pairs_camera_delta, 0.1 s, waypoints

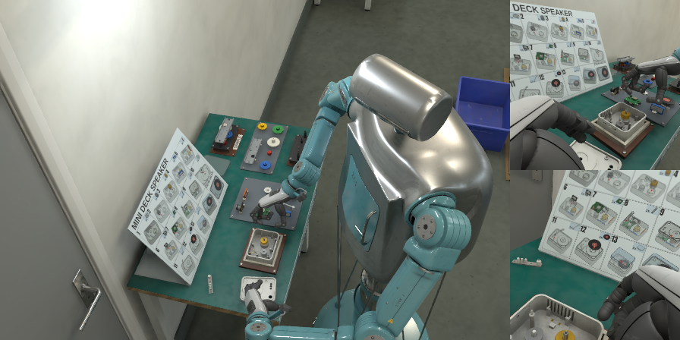R 44 184 1830, -5 94 33, -98 -12 18, 24, tips 16 20 107, 16 74 108, 6 43 74. L 51 357 1605, 56 3 83, 71 50 -50, 96, tips 15 12 123, 21 -106 124, 4 -106 125. Base. Camera 2367, -6 -66 -75

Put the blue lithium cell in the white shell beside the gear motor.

R: position x=+1 y=-2 z=+1 rotation rx=+0.5 ry=-3.7 rz=-4.1 grip=+4 thumb thumb_x=+0 thumb_y=-3 thumb_z=+0 index index_x=+0 index_y=+3 index_z=+0 middle middle_x=+0 middle_y=+0 middle_z=+0 | L: position x=+0 y=+0 z=+0 rotation rx=-0.1 ry=+0.0 rz=-0.1 | base forward=+0 left=+0 turn_left=+0.1
